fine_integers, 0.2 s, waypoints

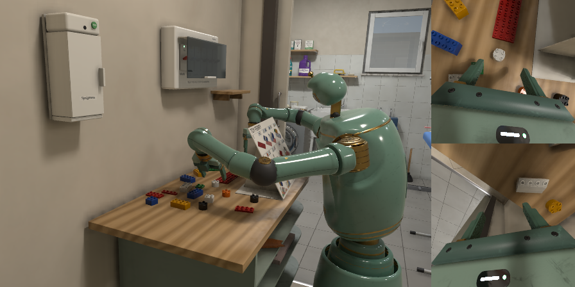R 495 -393 884, 0 0 -100, 85 53 0, 81. L 620 104 880, -16 -56 -81, -96 27 0, 81. Base. Camera 390 1383 1276, 17 -97 -20, -98 -18 2
49526,-39326,88413,-15206,-27446,-45,8100,61985,10444,88048,15751,-20666,5033,8100,0,0,0

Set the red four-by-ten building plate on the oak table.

49534,-39331,88406,-15203,-27446,-48,8100,60986,6111,88103,15740,-20663,5035,8100,0,0,0
